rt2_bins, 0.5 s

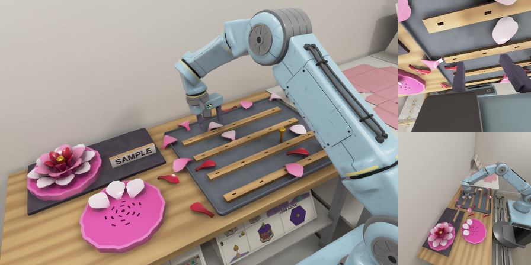R 653 73 98, -12 -7 -99, 4 -100 6, 58. Base. Camera -27 386 615, 74 -32 -59, -45 -89 -8

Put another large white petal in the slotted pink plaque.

0 135 82 116 153 146 179 49 128 128 128
